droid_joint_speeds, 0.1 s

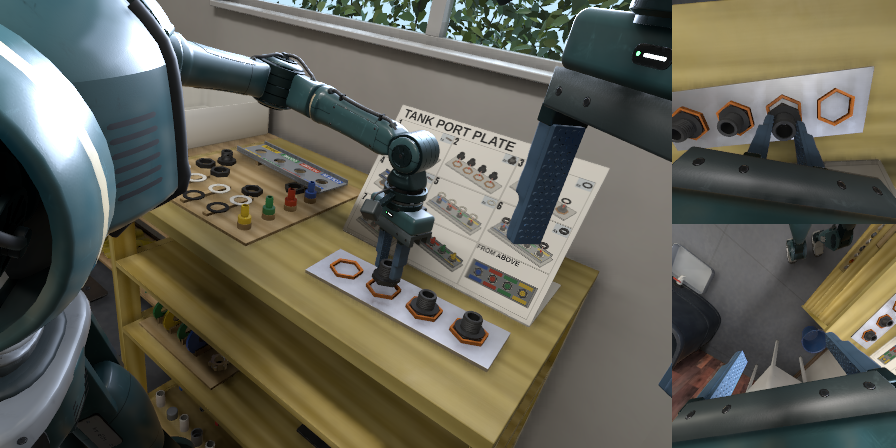R joints -17 132 36 106 -49 89 -144, 383 -290 1226, 0 0 -100, 0 100 0, 110. L joints 76 40 -88 94 79 -83 76, 484 181 919, 0 0 -100, -37 93 0, 30. Torso joints 450. Base. Camera 198 -449 1341, 24 85 -46, 97 -20 13

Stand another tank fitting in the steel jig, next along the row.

[0.00, 0.00, 0.00, 0.00, 0.00, 0.00, 0.00, 0.00, -0.12, -0.03, -0.03, -0.08, -0.10, 0.11, -0.02, 0.80, 0.000, 0.000, 0.000, 0.00]
